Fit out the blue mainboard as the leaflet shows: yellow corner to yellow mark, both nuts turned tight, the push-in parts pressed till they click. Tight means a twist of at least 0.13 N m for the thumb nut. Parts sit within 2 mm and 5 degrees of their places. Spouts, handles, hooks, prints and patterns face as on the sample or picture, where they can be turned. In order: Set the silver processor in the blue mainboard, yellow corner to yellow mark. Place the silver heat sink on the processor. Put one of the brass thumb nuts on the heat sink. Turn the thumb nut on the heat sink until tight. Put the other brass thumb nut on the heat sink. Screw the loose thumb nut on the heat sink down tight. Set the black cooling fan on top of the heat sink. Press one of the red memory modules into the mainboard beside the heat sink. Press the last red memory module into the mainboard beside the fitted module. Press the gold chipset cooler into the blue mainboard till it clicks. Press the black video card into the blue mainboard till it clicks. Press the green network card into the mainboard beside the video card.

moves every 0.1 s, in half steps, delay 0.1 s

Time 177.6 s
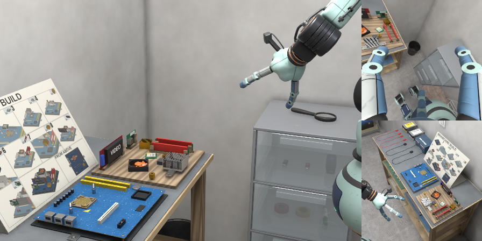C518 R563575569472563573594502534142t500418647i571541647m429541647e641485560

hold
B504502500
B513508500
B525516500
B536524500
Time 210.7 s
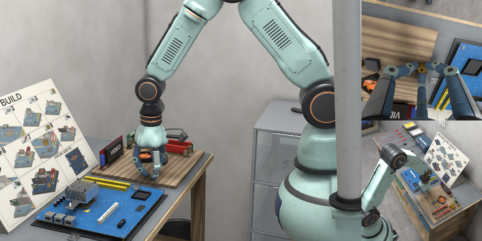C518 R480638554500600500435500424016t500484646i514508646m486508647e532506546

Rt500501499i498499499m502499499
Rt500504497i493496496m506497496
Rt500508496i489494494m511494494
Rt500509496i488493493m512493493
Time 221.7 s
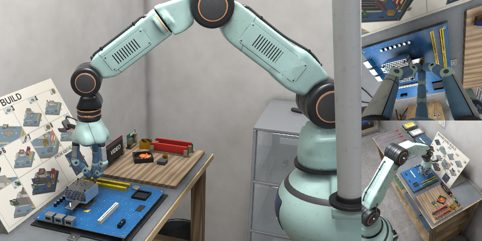C518 R442626529500600500588500547003t500491647i508505646m492505647e517519534

R501500498500390500500
R500500500500390500500
R500500500501390498500
R500500500501390498500
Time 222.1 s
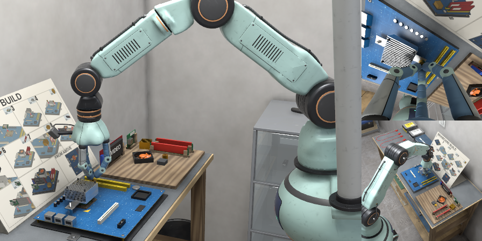C518 R442627529500600500528500596003t500491647i508505646m492505647e517519534

R500500500500390500500
R500502500500392500500
R500500500500392500500
R500500500500390500500
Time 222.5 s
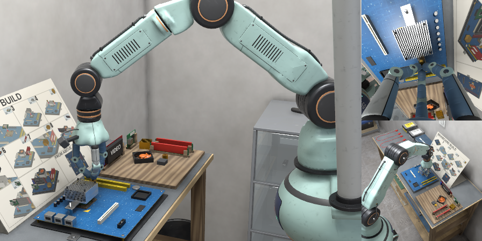C518 R442627529500600500449500586003t500491647i508505646m492505647e517519534

R500500500500390500500
R500500500501390498500
R500500500503390500500
R500502500500390500500
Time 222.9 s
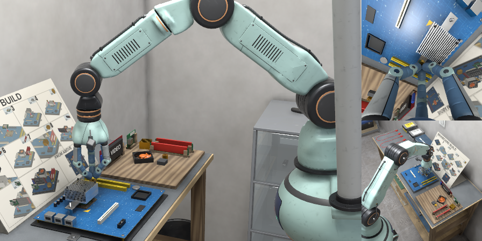C518 R442626529501600500402500522003t500491647i508505646m492505647e517519534

R500500500500390500500
R500500500500392500500
R500500500501392498500
R500500500503390500500
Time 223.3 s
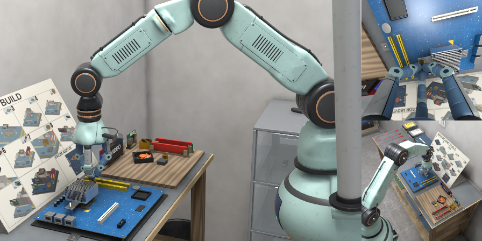C518 R442626529500600500417500444003t500491647i508505646m492505647e517519534

R500500500502390501500
R501500498500390500500
R500500500501390498500
R500500500501392498500
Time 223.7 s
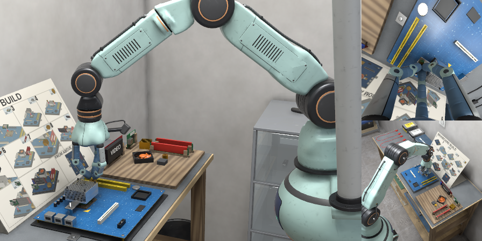C518 R443626529500600500485500401003t500491647i508505646m492505647e517519534

R500500500500390500500
R500500500500390500500
R500500500503392500500
R500502500503390500500
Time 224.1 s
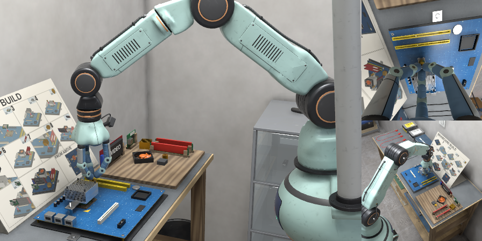C518 R442626529500600500561500421003t500491647i508505646m492505647e517519534

R500502500500390500500
R500504500500416500500
R500512500500458500500
R500518500
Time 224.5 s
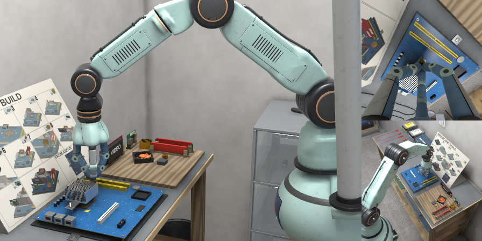C518 R442627529500600500597500477003t500491647i508505646m492505647e517519534

R500518500
R500516500500524500500
R498516499500568500500
R498516499498600499500i501501502
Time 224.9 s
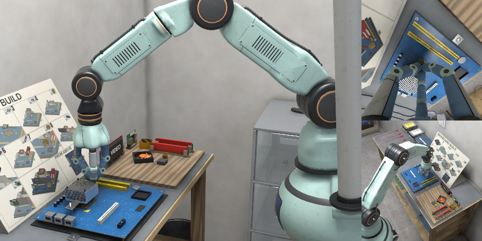C518 R443629529500600500594500467003t500491646i508504645m491505647e516520534

R498516499498612499500
R498516499500612500500m501500500
R498516499500610500500i501501503
R499516502499612502500
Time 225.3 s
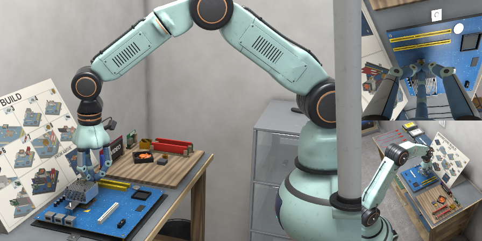C518 R443629529500600500551500414003t500491646i508504645m491505647e516520534

R499516502499614502500m502500500
R497516500498614499500i502502503
R497516500498612499500
R499516502500612500500i503503503m503500499
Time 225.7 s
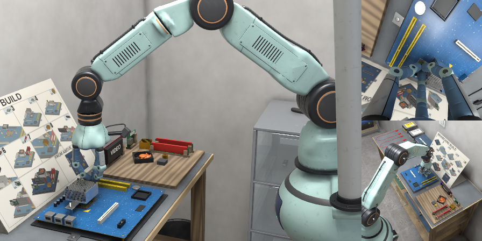C518 R443629529500600500462500408002t500490647i507503646m491504647e516520534

R500516503500612500500i503504504
R500516503498612499500
R500516503498612499500
R500516503500612500500i504505504m504500499
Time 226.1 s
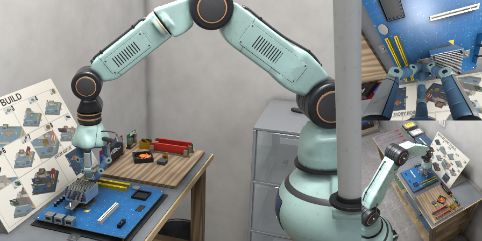C518 R442628529500600500407500464002t500490647i507503646m491505647e516520534

R500516503501612498500
R502516501500612497500i505505504m504500498
R502516501498614499500m504500498
R503516503498614499500i506506504
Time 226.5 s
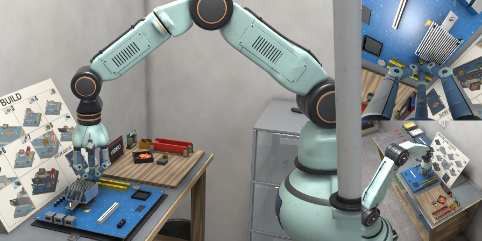C518 R442628529500600500406500534003t500490647i507503646m491505647e516520534

R502516501498612499500m505500498
R503516500500612497500m505499498
R503516500500612497500
R503516500500612497500i506506504
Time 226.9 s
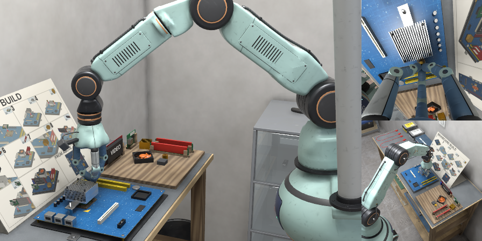C518 R442628529500600500470500595003t500490647i507504646m491506647e516520534

R503516500498612499500i507506504m505498497
R501516498498612499500m505498497
R500516500498614499500
R500516500498612499500i507506505m505497497
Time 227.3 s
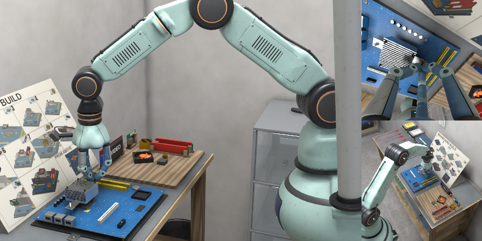C518 R442629529499600500549500587003t500491647i508505646m491506647e516520534

R501516498498612499500
R501510498498588499500m506497497
R501500498500544497500m506496497
R500492500i507506505
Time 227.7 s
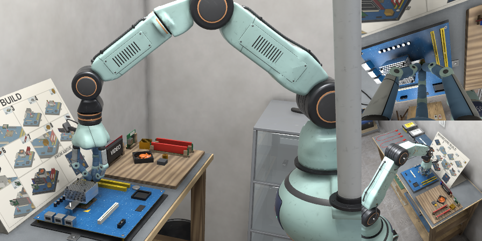C518 R442628529500600500593500536003t500491647i508504647m492506647e516520534

R500488500m501499500
R500488500i498498498m497501501
Ri495496496
Ri495496496
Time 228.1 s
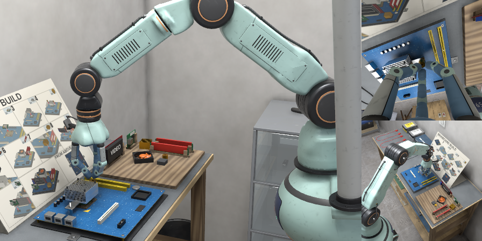C518 R442626529501600500594499534005t500491647i512508650m494504646e517519534

Ri497497498
Rm499500501
R502502501499500502500
hold
R500502500502476501500
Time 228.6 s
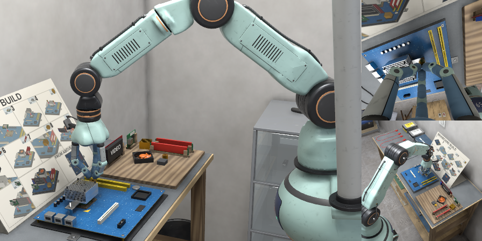C518 R442626529500600500594500534003t500491647i508505647m492505647e517519534

R500502500502432501500
R500502500500402500500
R499500502500392500500
R500500500503390500500
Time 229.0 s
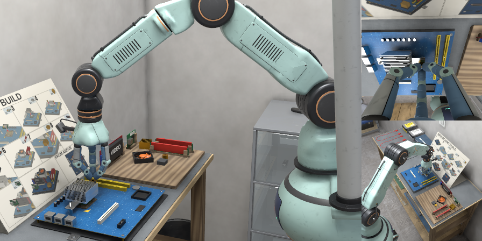C518 R443627529500600500571500570003t500491647i508505647m492505647e517519534

R500500500503390500500
R500500500500390500500
R500500500500392500500
R500500500503390500500
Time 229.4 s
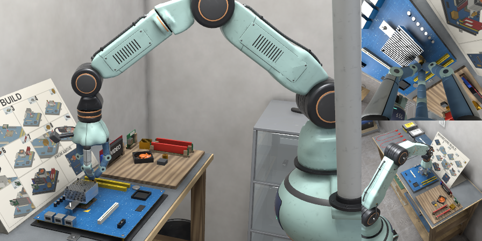C518 R442627529500600500498500600003t500491647i508505647m492505647e517519534

R500500500503390500500
R500502500501390498500
R500502500501392498500
R500500500500390500500
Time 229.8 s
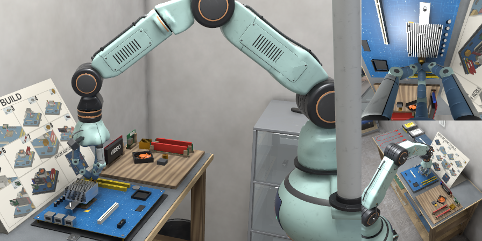C518 R442627529500600500432499574003t500491647i508505647m492505647e517519534

R500500500500390500500
R500500500503390500500
R500500500503390500500
R500500500500390500500
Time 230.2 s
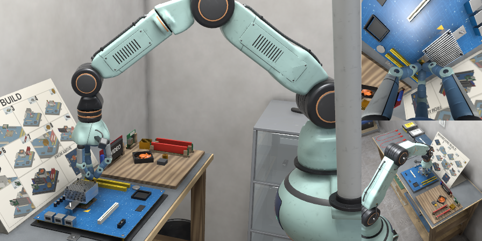C518 R442627529500600500400500491003t500491647i508505647m492505647e517519534

R500500500500390500500
R500500500503390500500
R500500500503390500500
R500500500503392500500
